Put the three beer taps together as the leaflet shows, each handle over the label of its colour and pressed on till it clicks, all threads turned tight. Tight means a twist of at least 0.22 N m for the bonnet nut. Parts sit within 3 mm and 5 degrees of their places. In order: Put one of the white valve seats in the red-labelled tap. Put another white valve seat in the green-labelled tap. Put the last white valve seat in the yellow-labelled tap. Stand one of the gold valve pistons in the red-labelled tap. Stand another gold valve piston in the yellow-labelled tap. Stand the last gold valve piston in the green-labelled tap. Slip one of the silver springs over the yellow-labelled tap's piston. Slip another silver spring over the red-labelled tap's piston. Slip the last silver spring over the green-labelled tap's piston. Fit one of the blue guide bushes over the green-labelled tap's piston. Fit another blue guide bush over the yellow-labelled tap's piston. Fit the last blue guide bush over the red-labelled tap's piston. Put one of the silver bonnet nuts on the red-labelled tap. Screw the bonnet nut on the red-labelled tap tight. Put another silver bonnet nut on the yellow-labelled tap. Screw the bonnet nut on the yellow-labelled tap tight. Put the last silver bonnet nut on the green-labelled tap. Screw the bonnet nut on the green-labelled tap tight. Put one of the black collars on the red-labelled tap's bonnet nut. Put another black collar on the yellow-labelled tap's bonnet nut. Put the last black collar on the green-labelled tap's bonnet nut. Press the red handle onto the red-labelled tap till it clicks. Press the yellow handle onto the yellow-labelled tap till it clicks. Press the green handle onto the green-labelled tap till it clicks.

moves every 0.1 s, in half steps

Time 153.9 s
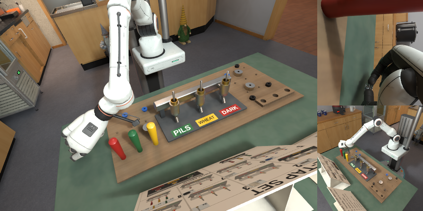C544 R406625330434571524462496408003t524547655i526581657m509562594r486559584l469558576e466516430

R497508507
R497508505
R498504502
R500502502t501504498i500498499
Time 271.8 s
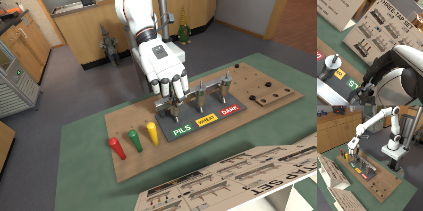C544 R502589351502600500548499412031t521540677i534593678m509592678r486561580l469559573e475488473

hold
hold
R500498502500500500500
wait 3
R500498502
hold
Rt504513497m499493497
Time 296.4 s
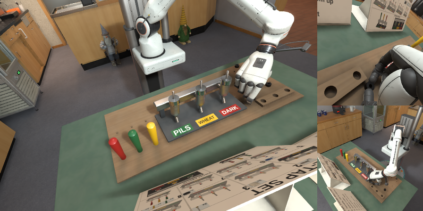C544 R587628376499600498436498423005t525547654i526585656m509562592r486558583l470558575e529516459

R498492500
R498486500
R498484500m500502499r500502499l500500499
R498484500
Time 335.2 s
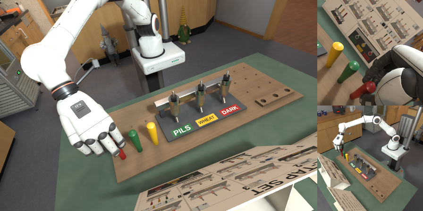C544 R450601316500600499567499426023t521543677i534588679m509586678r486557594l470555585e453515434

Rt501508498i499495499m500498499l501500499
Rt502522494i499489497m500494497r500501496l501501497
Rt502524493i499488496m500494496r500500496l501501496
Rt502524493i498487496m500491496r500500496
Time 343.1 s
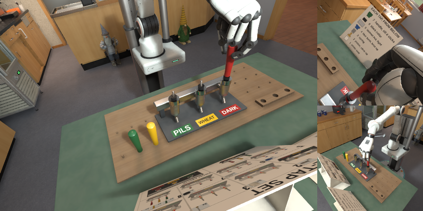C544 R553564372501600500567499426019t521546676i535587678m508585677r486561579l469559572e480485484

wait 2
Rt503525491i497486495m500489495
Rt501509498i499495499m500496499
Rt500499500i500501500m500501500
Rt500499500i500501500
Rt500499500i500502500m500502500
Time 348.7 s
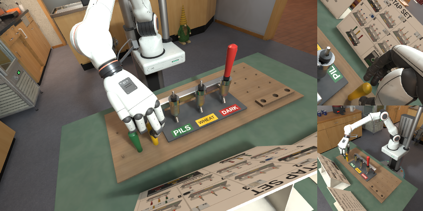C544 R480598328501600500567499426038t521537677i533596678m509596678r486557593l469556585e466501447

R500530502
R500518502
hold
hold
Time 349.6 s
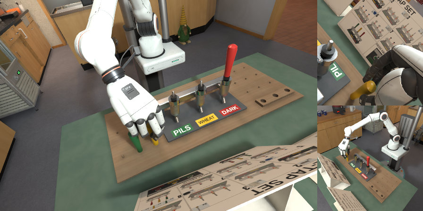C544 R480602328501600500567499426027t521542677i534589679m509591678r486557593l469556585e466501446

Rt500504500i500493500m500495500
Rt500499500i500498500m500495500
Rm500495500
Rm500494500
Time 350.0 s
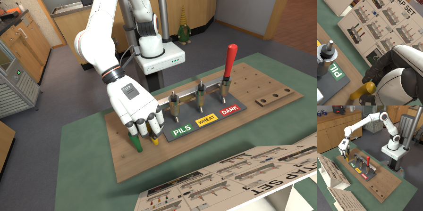C544 R480602328501600500567499426024t521541677i534586679m509586678r486557593l469556585e466501446

Rt501510498i499494498m500498498l501500499
Rt502523494i498488496m500494496r500500496l501500496
Rt502525493i498488496m500493496
Rt502524493i498487496m500491496r500500496l501501496
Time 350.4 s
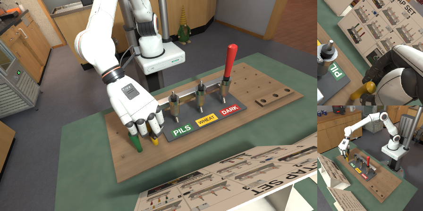C544 R480602328501600500567499426020t521544676i534585678m509585678r486557590l470556582e466502446

Rt503525492i498486495m499490495r500500496l501501496
Rm499489495r500500496
Rt503526492i497485495r500501496l500501497
Rr499501496l500501497
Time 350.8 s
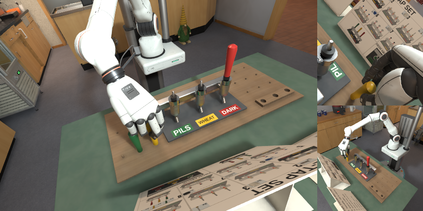C544 R480602328501600500567499426019t520544676i534585678m509584677r486557586l470557578e466502446

Rt504527491m499488495r499501496l500501497
R498492502t504528491i497484495r499501496l500501497
R498484502t504529490l500501497
R500466502i497483494r500502498
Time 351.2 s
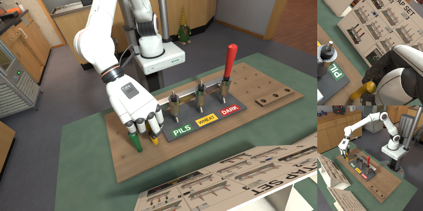C544 R480600329501600500567499426019t520544676i534585678m508584677r486559581l469559574e466501446

R500446502t505530490m500487494r500502498l500501498
R503426505t505532489i497482494m500486494
R508414509t505534488i496481493m500485493r500502499
R517408513
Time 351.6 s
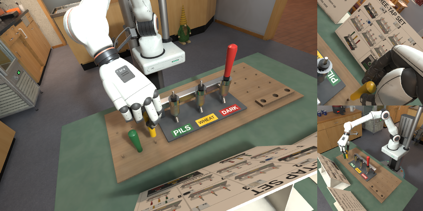C544 R481586329501600499567499426019t520544676i534584679m509584678r486561579l469560572e467498450

R527406519
R536414525
R544420533
R554430540
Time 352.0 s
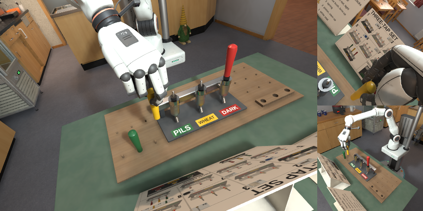C544 R489567334501600499567499426019t520544676i534585679m509584678r486561579l469560572e470493458

R563442546
R570456550
R573464552
R575472553
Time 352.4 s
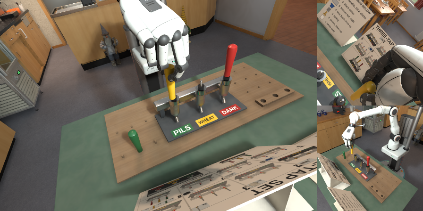C544 R503557345501600499567499426019t520544676i534585679m509584678r486561579l469560572e474489469

R575476555
R575478555
R573480554
R564490548
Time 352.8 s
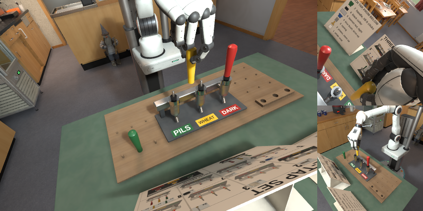C544 R520553356501600499567499426019t520544676i534585679m509584678r486561579l469560572e476486479

R549502536
R532512524
R513514512
R503510505
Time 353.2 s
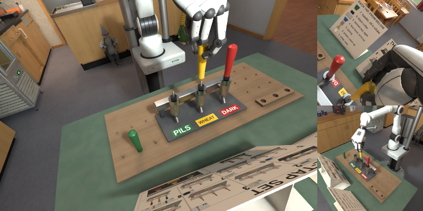C544 R528555362500600500567499426019t520544676i534585679m509584678r486561579l469560572e477485483

Rt506534487i497480492
hold
hold
hold
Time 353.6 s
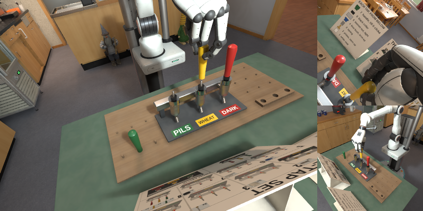C544 R528556362501600500567499426018t521545676i535584678m509584678r486561579l469560572e477485483

R498500500
R498502500
R498506500
R500508500
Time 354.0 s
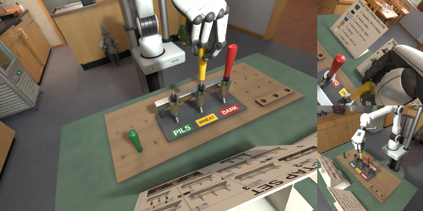C544 R528557362501600500567499426018t521545676i535584678m509584678r486561579l469560572e477485483

R500510500
R498510502
R498510502
R498508500
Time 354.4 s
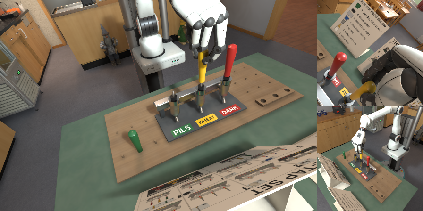C544 R528559361501600500567499426018t521545676i535584678m509584678r486561579l469560572e477485482

R498508500t507534487i495480492
R498506502
hold
hold
hold
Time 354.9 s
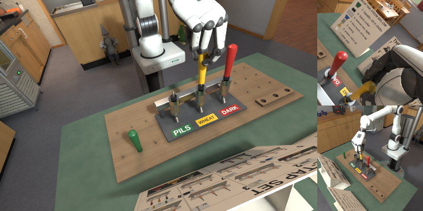C544 R528561361501600500567499426019t522545676i535585678m509584678r486561579l469560572e477485482

R498508502
R498518502
R498524500
R498522500
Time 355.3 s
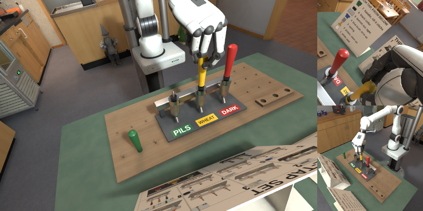C544 R528563361501600499567499426019t522545676i535584678m509584677r486561579l469560572e477486482

R498520502
R498524502
hold
Rt503534488i496482493
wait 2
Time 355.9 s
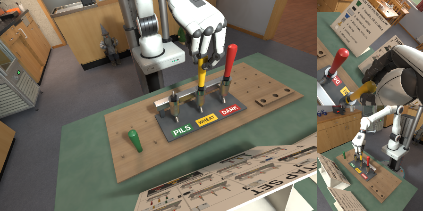C544 R528564361501600499567498426018t521545676i535584678m509584677r486561579l469560572e477486482

R498510502
R498500502
R500496502
R500492502
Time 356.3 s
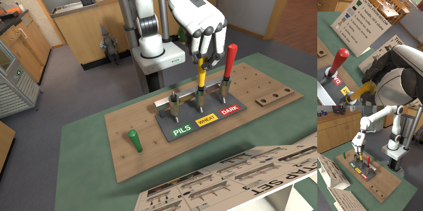C544 R528564361501600500567499426019t520545676i535584678m509584677r486561579l469560572e477486482

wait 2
Rt503526492i497486496m499489495
Rt501509498i499495499m500496499
Rt500499500i500501500m500501500
Rt500499500
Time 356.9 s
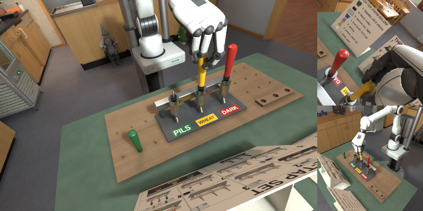C544 R528563361501600500567499426021t520543677i535585679m509585678r486561579l469560572e477486482

Rt500499499i500502499m500502499
Rt500498499i500502499m500502499
Rt500495500i500507500m500507500r500499502l500499502
Rt501493500i499509500m500509500r500500505
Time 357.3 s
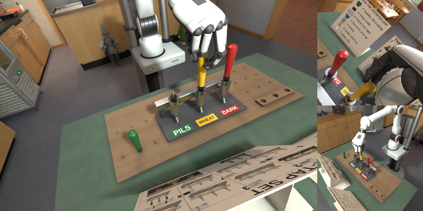C544 R528563361501600500567499426031t520539676i535591678m509591678r486561580l468559573e477486482

Rt501496500i499507500m500507500r500497508l501497507
Rt501500500i499503500r500498504l502496506
Rr500496506l501498507
Rr500498507l501499505
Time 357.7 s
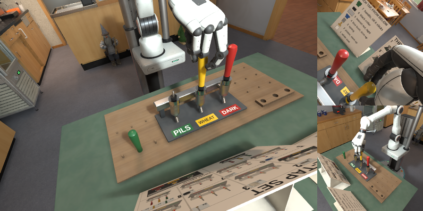C544 R528563361501600500567499426038t521537676i534596678m509596677r486557588l470555581e477486482

Rl500501504
Rr500500503l501500503
Rr500501501
R498496500
R498488500
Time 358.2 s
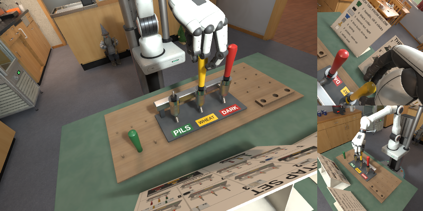C544 R528563361501600500567499426037t521537676i534596678m509596677r486557593l470555584e477486482

R498474502
R498452502
R491438498
R465450481
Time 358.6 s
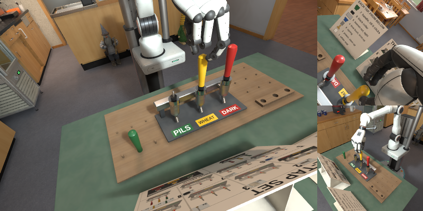C544 R527554361501600499567499426037t521537676i534596678m509596677r486557594l470555584e477485483

R439478462500500500500
R424516453
R420542454
R423556455
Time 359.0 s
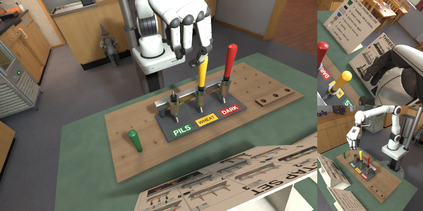C544 R513555352501600500568499426037t521537676i534596678m509596677r486557594l470555584e475487476

R423558455
R425558457
R425558457
R425558457
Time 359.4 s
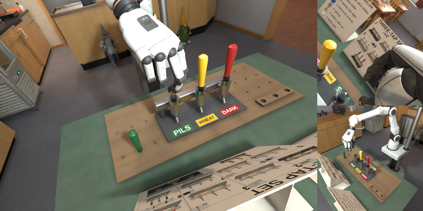C544 R496568342501600500568499426037t521537676i534596678m509596677r486557594l470555584e472490465

R425558457
R427556456
R425558457
R428556458
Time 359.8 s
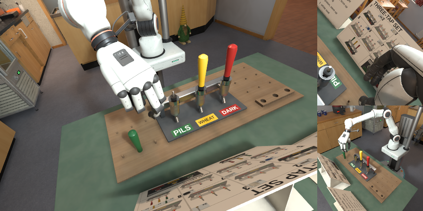C544 R480581331501600500568499426037t521537676i534596678m509596677r486557594l470555584e467497453

R432552461
R444542467
R456532475
R472520484
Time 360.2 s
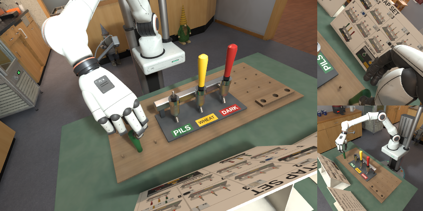C544 R467591324501600500568499426037t521537676i534596678m509596677r486557594l470555584e461504443

R486510493
R496502499
hold
R500498502
hold
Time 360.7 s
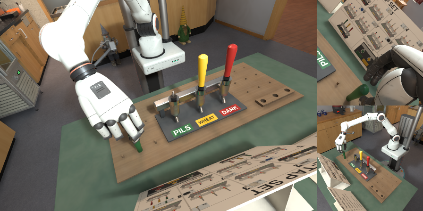C544 R465593322501600499567499426037t521537676i534596678m509596677r486557594l470555584e460505442

R500500502
R500506502
R500516502
R500530502
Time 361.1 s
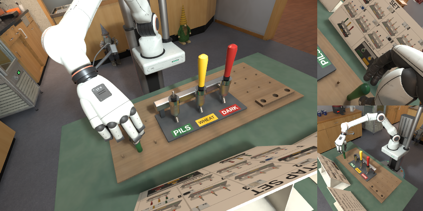C544 R465596322501600499567499426037t521537676i534596678m509596677r486557594l470555584e460506441

R500536502
R500530502
R501516504
R501504504
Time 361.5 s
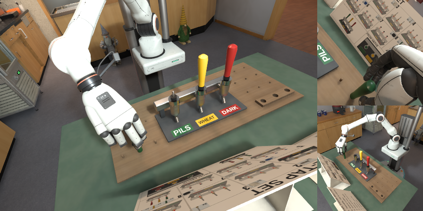C544 R465602322501600500567499426037t521537676i534596678m509596677r486557594l470555584e460507440

hold
R500498502
Rt500501501i500497500m500498501
Rt500503501i500495500m500496501
Rt500504500i500494500m500495500
Rt500506500i500494500m500494500
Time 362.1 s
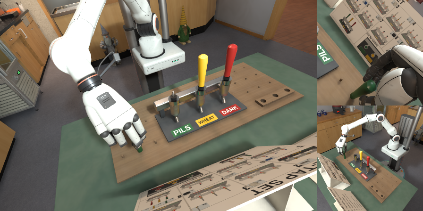C544 R465602322501600499567499426031t521540677i534591678m509592678r486557594l470555584e460507440

Rt500505500i500494500m500494500
Rt500504500i500494500m500495500
Rt500500499i500499500m500494500
Rt500500499m500494499
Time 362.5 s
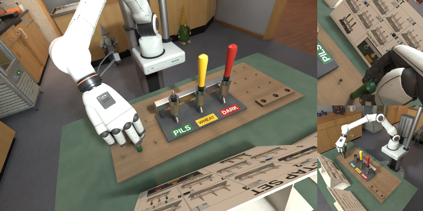C544 R465602322501600499567499426023t521543677i534587679m509587678r486557594l470555584e460507440

Rt501508498i499495498m499497498
R500498502t502522495i498489497m499494497r499500497l500501497
Rt502524494i498488497m499493497r500500496l501500496
Rt502524493i498487496m500490496r500500496l501500496
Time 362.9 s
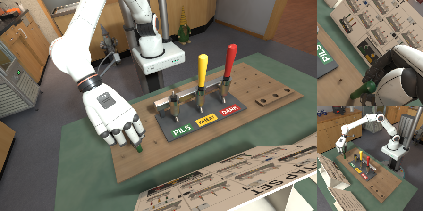C544 R465602322501600499567499426020t521544677i534586678m509585678r486557592l470556583e460507440

Rt503524492i498485495m499489495r500500496l501501496
Rr500500496l501501496
Rr500501496
R500496502m500489495r500501496l500501497
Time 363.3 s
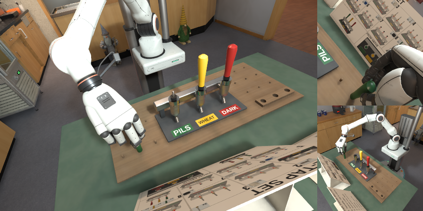C544 R465602322501600499567499426019t521545676i535586678m508585678r486557587l470557578e460507440

R500486502r499501496l500500497
R501474504r499501496l500501497
R508458509
R520446516r500502498l500501498
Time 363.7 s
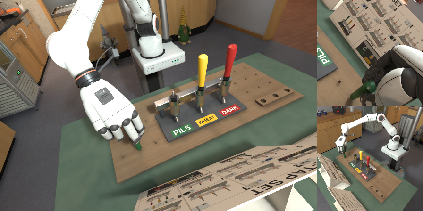C544 R465598322501600499567499426019t521545676i535586678m509585678r486558582l470558574e460505442

R537436531
R550430540t503526492i496484495m499488495r500502498l500501499
R555430545t504529490i496483494m499487494r499502498l500501499
R557430545t504532488i496481493m499485493
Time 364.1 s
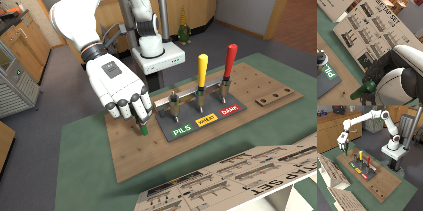C544 R475583330500600499567499426019t521545676i534586679m508585678r486560580l469559572e465497452

R557430545t505534488i496480493
R555430545
R555432545
R555430545
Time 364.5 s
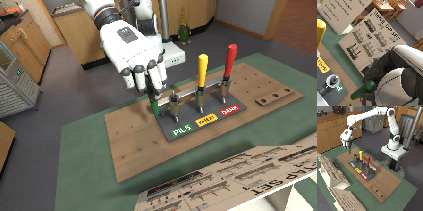C544 R488568340500600499567499426019t521546676i534586679m508585678r485561579l469560572e470491464

R552432544
R550436542
R545454537
R537474531
